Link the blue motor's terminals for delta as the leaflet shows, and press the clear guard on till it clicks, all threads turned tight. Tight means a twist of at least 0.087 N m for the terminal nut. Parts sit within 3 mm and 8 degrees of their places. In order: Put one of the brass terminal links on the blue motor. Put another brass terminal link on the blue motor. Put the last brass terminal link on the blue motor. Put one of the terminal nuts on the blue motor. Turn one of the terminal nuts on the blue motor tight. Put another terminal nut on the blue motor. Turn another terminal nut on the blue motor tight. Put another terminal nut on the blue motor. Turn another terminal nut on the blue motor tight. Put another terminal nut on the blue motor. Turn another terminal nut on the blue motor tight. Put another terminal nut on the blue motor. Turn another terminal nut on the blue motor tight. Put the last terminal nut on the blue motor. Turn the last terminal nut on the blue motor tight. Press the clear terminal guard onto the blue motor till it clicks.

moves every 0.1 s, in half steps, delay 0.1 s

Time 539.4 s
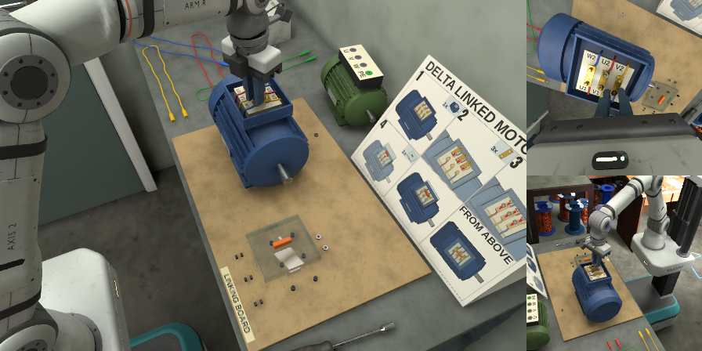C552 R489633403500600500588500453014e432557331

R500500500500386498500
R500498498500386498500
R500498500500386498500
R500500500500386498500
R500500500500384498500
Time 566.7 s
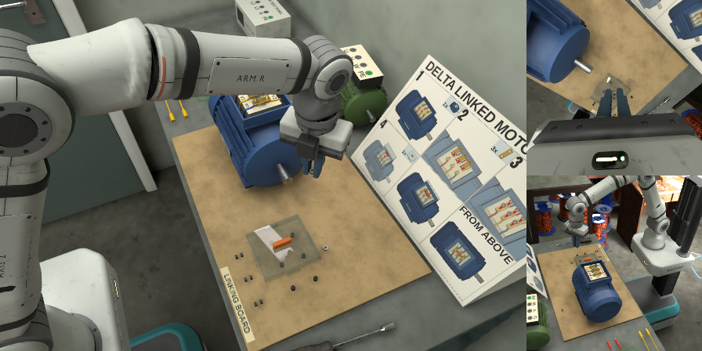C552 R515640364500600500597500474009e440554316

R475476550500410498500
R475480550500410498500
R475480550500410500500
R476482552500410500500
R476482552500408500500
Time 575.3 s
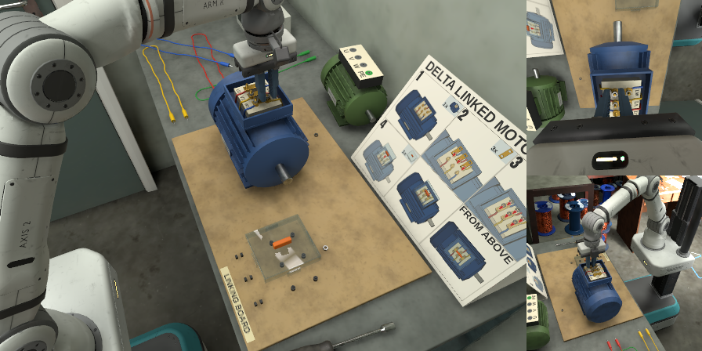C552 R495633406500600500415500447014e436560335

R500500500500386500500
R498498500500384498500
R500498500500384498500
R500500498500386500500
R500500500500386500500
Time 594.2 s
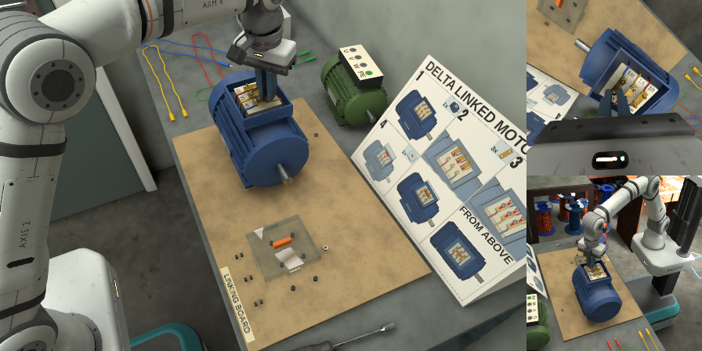C552 R495633406500600500410500544009e436560335

R500500498500500500505
hold
hold
R500500500500492500500
R500500500500452500500
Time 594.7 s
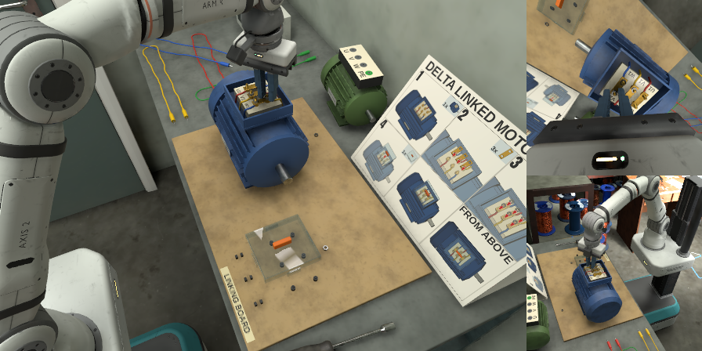C552 R495633406500600500409500542014e436560335

R500500500498408500500
R500500500498388500500
R500500500500386500500
R500498500502386500500
R500498500502384498500
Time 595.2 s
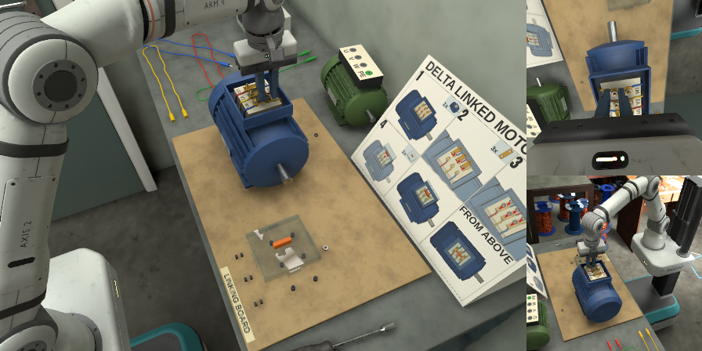C552 R495633406500600500410500457014e436560335

R500500500500384498500
R498500500500386498500
R500500500500386500500
R500498500500384500500
R500500500500384498500
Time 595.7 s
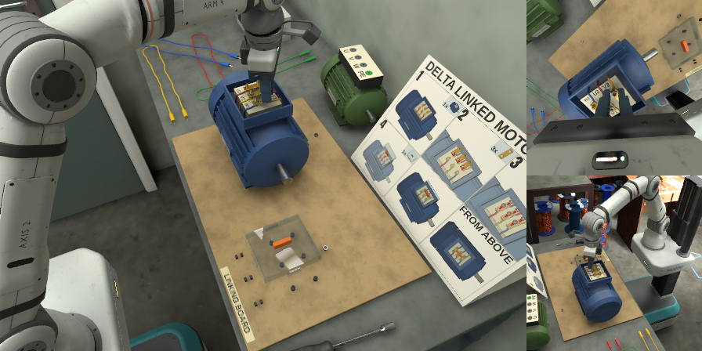C552 R495633406500600500497500400014e436560335

R500500500500386498500
R500500498498386498500
R500500500498386498500
R498500500500386500500
R498498500500384500500
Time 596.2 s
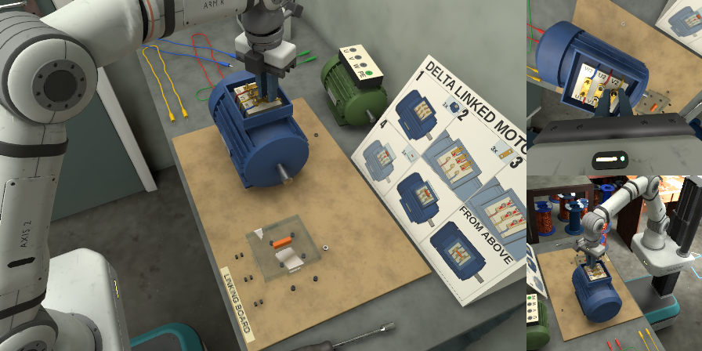C552 R495633406500600500592500461014e436560335

R500498500500384500500
R500500500500386498500
R500500500500386498500
R500498500500384500500
R500500500500384500500
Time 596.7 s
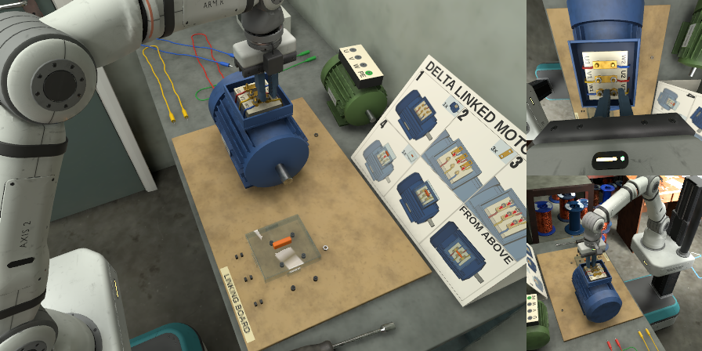C552 R495633406500600500577500564014e436560335

R500500500500386498500
R500500500500386498500
R500500500500394500500
R500500500500434500500
R500498498502476500500
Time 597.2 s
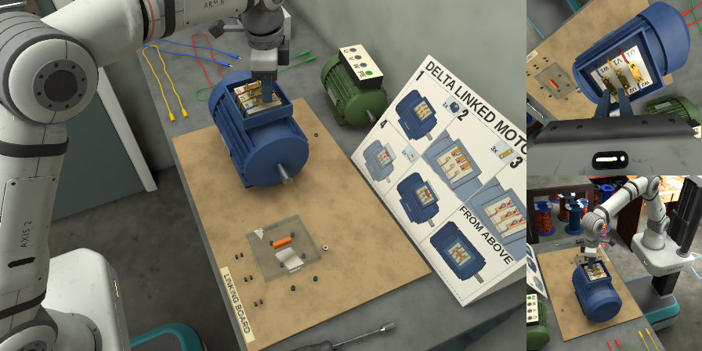C552 R495633406500600500495500600014e436560335

hold
hold
R500500500500500500486
hold
R500500500
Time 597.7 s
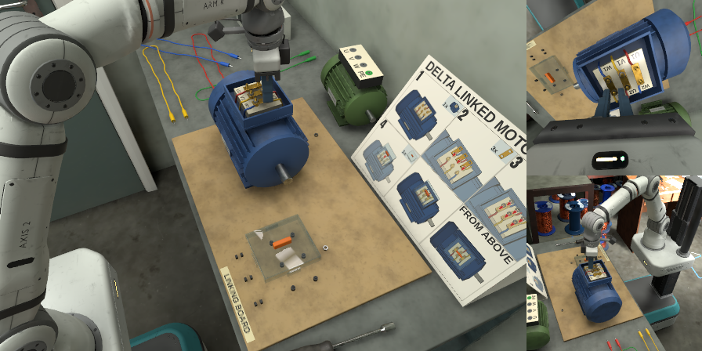C552 R495633406500600500492500600011e436560335

hold
R500500500498508500500
R500500500498546500500
R500500500500586500500
R500500500500604500500
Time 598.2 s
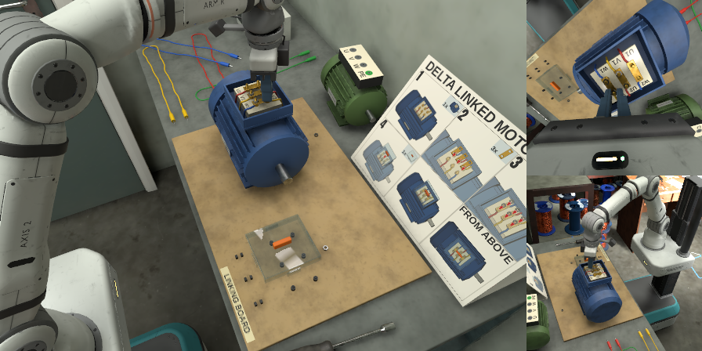C552 R495633406500600500526500597009e436560335

R500500500500606500500
R500500500500606500500
R500500500500608502500
R500500502502608502500
R500500502500606500500
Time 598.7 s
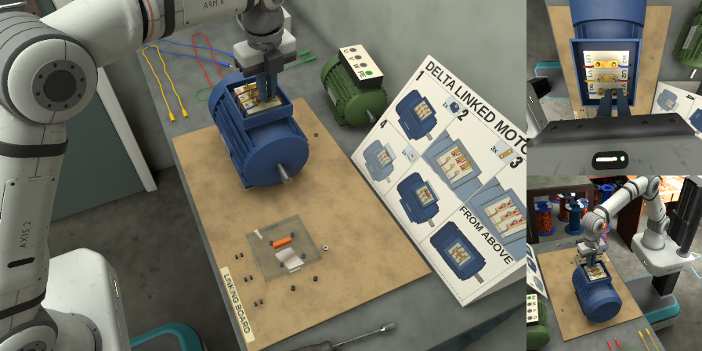C552 R495633405500600500592500538009e436560335

R500500502500606500500
R500500502500608500500
R502500502502608500500
R502500502502606500500
R502500502502606502500
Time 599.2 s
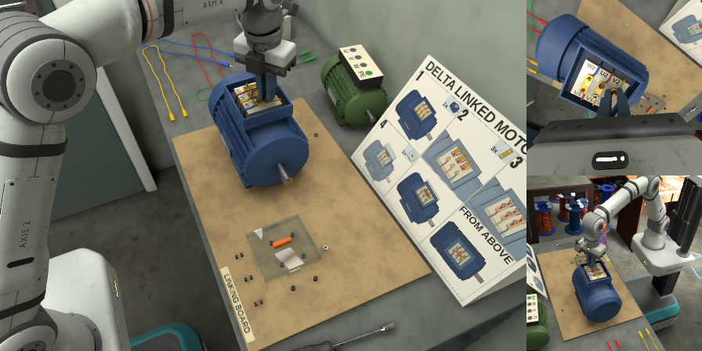C552 R495633405500600500575500434009e436560335

R502500502500608502500
R502500500500608500500
R502500500500606500500
R502500500500606500500
R502500500500604500500
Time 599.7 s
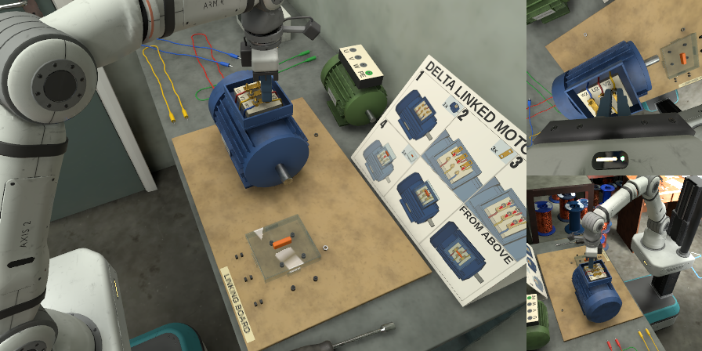C552 R495633406499600500483500401009e436560335

R502500500500590500500
R502500500500572500500
R502500500500554500500
R502500500500540500500
R502500500500522498500
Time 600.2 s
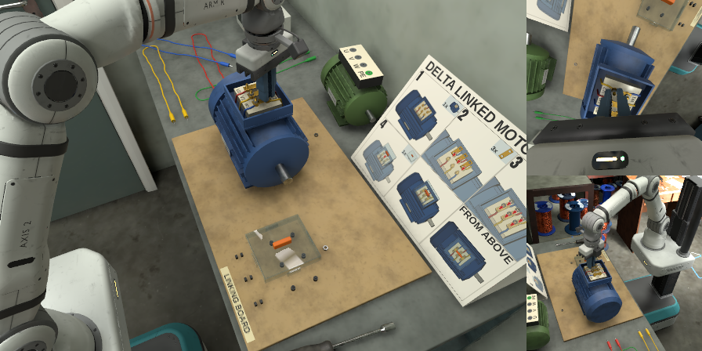C552 R495633406499600500428499430009e437560335

R502500500500508498500
hold
hold
R502500500500500500510
R502500500500500500506
hold
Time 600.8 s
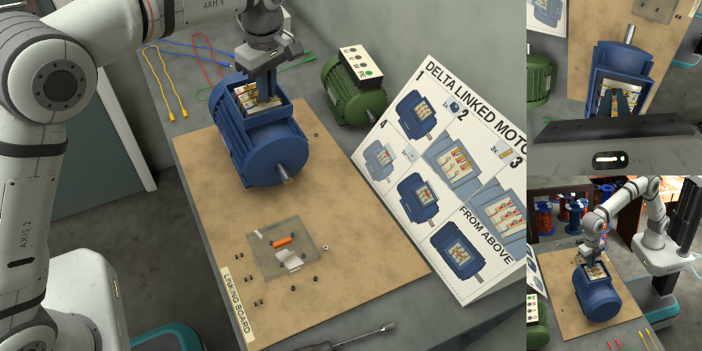C552 R495633406500600500426500433011e436560335

hold
hold
hold
R500490498
R500472498
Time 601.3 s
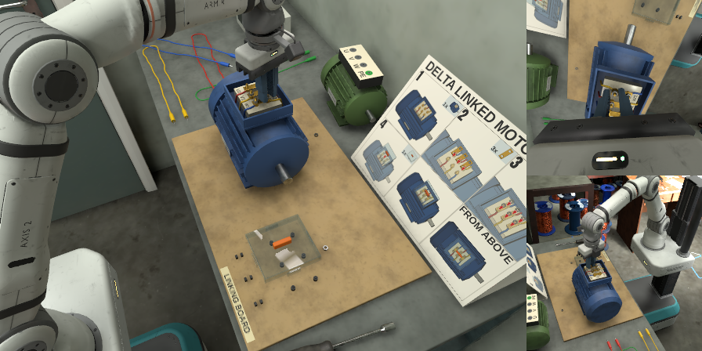C552 R495632406500600500426500433015e436560335

R502456494502498500500
R507448485500492500500
R518466465500482500500
R530504440500468500500
R539536423500458500500
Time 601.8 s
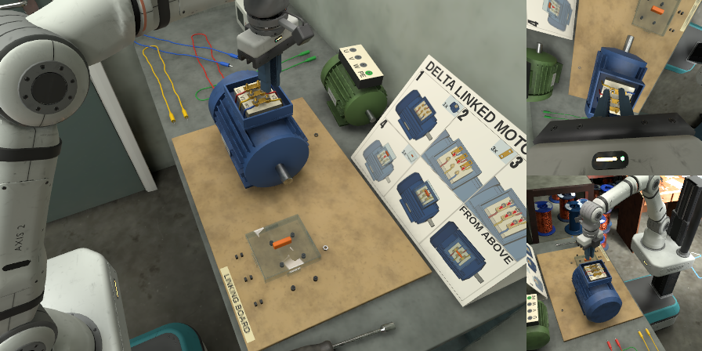C552 R499624398500600500436500423015e436558330

R541556421500454498500
R541566423500454498500
R539566423500452500500
R539568423498452500500
R541568423498452498500
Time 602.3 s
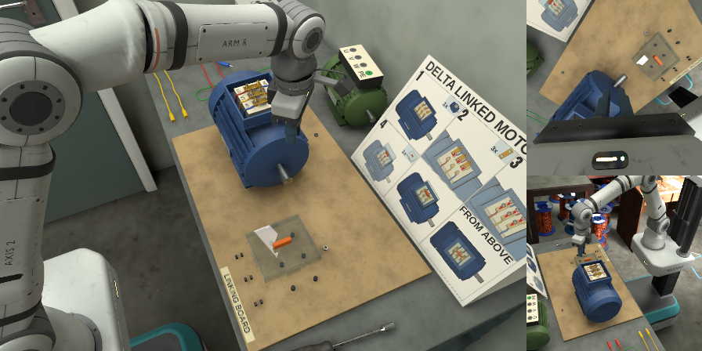C552 R508640379499600501472501404015e439556323

R541568423500452498500
R539568421500452498500
R537570423498450498500
R537570427498450500500
R534572435500452500500
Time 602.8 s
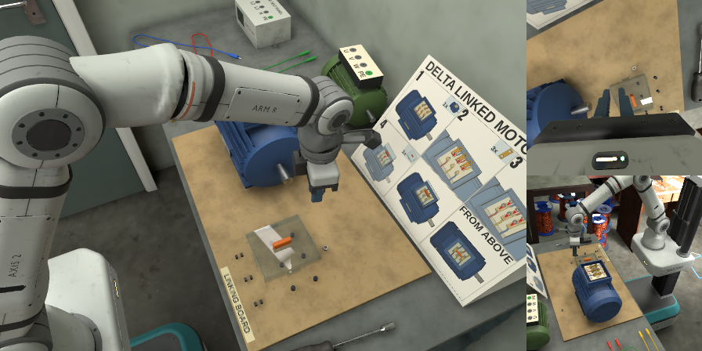C552 R520661356499600500523500403015e448558316

R528572446500452498500
R519566461500454498500
R512558475500458498500
R507546485500468500500
R503534492498480500500
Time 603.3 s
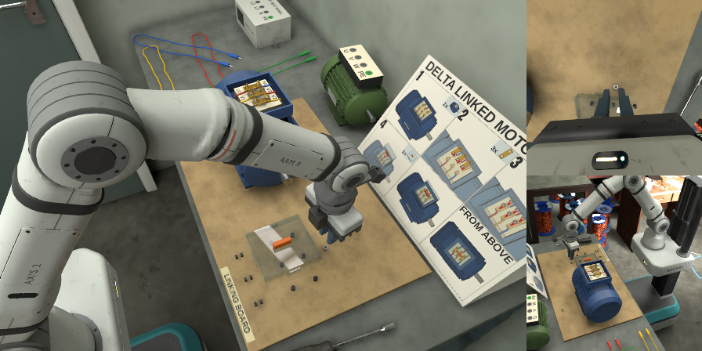C552 R524677346500600501557501418015e456563315

R502522496498490498500
R500514500500496498500
hold
R500502500
hold
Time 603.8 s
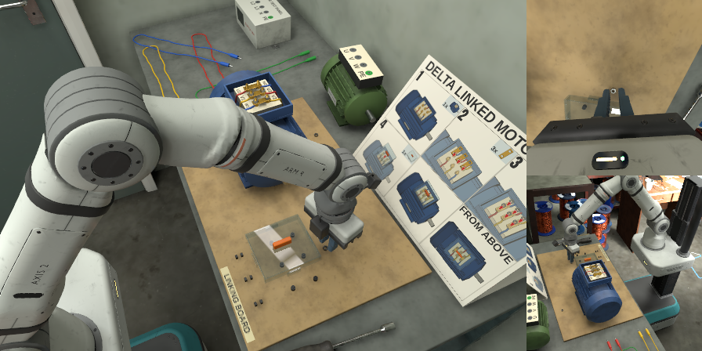C552 R525682345500600500562500422015e458565316

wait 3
R498502500
R498506498
R496510498
R496510498
R496510498
R496510498
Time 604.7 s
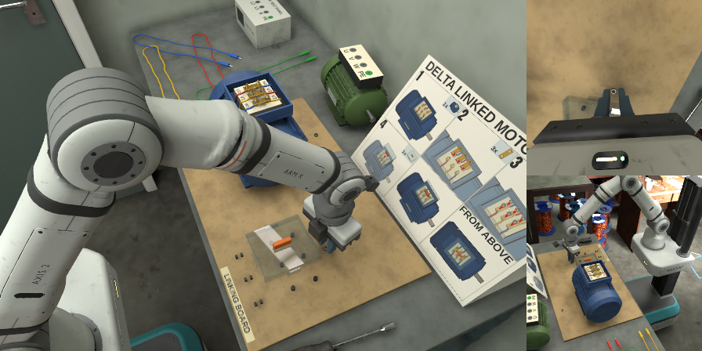C552 R524684345500600500562500422015e459566316

R498510500500502500500
R500508500
R502508500
R500506500
R500504500
